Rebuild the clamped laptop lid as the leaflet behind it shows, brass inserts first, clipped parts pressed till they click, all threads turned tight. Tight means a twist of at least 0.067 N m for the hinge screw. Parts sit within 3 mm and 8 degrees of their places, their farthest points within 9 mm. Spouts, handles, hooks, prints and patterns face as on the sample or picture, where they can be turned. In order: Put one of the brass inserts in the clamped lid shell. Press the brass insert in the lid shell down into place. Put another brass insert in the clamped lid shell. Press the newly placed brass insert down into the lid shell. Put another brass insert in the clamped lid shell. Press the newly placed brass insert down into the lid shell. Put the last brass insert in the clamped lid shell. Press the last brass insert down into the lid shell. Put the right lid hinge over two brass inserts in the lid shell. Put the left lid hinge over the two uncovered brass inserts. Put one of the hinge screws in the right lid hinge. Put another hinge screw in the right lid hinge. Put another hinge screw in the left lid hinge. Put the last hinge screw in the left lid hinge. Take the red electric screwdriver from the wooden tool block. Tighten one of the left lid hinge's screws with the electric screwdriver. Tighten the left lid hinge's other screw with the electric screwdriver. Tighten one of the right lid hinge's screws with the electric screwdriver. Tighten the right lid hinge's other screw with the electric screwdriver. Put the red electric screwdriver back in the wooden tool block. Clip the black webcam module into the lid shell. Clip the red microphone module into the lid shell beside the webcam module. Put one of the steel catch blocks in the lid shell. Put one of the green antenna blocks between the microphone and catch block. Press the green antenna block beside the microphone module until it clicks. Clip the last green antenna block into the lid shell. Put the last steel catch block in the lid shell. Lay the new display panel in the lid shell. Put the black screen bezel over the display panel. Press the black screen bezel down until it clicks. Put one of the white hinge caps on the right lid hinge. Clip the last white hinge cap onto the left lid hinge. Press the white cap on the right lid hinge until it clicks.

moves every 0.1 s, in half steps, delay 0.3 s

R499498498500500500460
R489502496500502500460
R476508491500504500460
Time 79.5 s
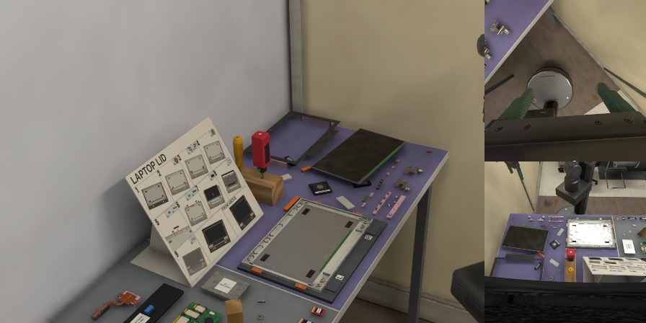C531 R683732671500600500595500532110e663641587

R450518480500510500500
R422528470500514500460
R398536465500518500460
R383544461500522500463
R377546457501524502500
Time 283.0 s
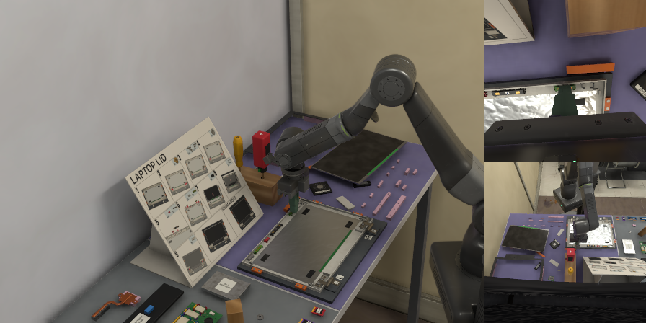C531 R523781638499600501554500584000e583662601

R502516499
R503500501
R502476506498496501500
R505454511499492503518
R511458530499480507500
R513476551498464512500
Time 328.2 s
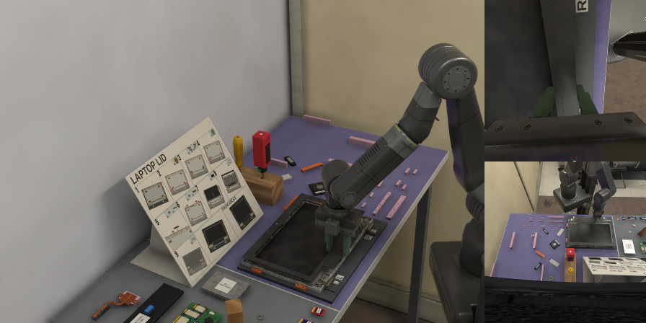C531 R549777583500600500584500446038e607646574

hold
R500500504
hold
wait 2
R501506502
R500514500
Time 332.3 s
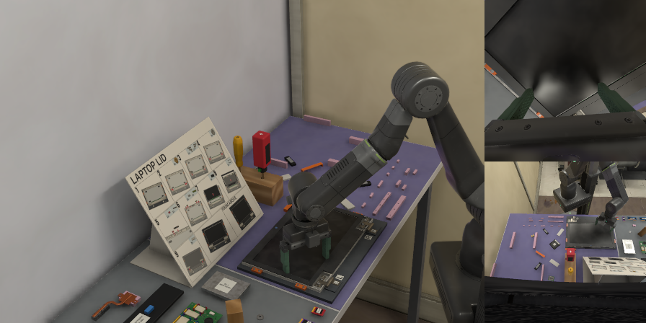C531 R527780576500600500591500542110e590655570

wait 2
R503520501
R503504503
R503488507
R504472515
R507472536
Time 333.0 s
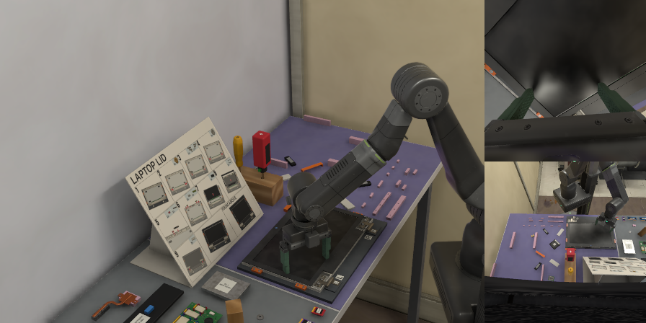C531 R527780577500600499591500542110e591655571

R511486561501500502500
R513496590502500499500
R513498612501500497500
R517500626501500497500
R518500627501500497500
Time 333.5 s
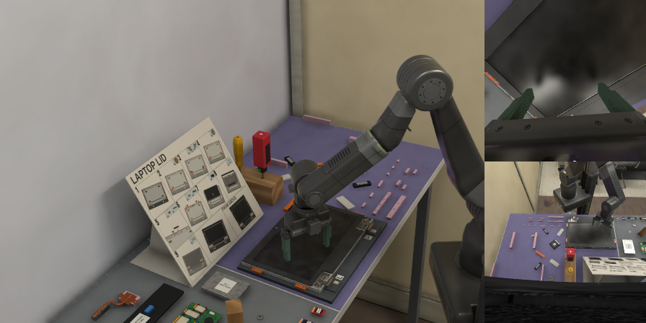C531 R528776589498600500591502542110e594652577

R516500624503500497500
R515500616
R513500592501500497500
R511502565
R507510536502500499500
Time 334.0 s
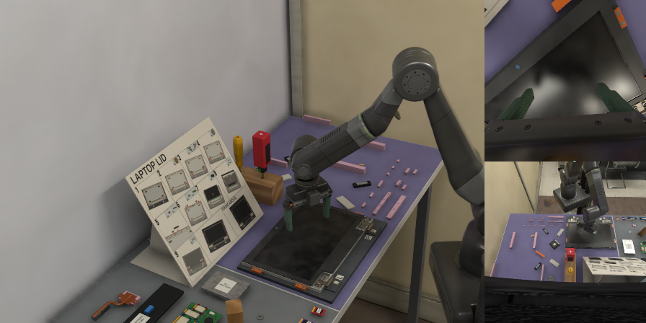C531 R532776622501600500591499542110e593654592

R503516516
R502520504
R500520500
R502518499
R502520499
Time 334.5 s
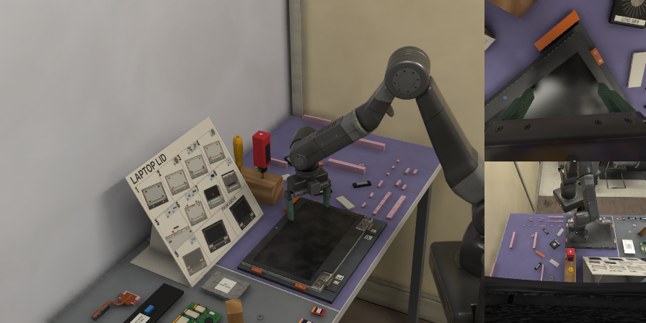C531 R534779632502600501591498542110e590656597

R503526501
R503532501
hold
hold
R503520501
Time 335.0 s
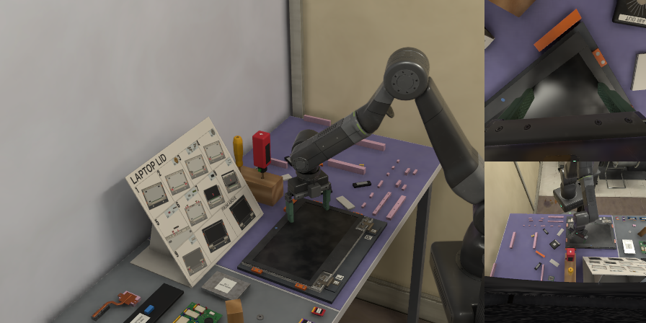C531 R533780632500600501591500542110e590657597

R503504501
R502482506500496496500
R503462512501492497492
R502460530503478501500
R500474550502462506500
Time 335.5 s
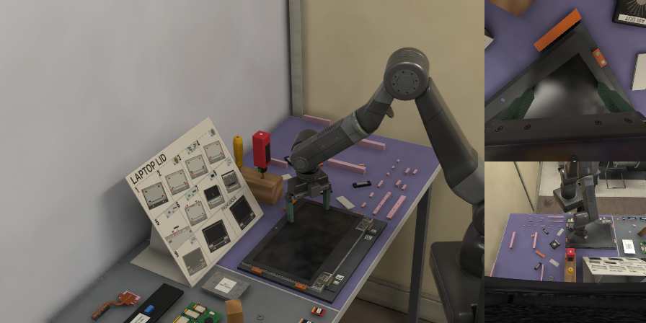C531 R533779632501600501590499544110e591656597

R499490568501452508500
R497498575503446512492
R496500578505442511500
R494498577505442511492
R492500577503442512500
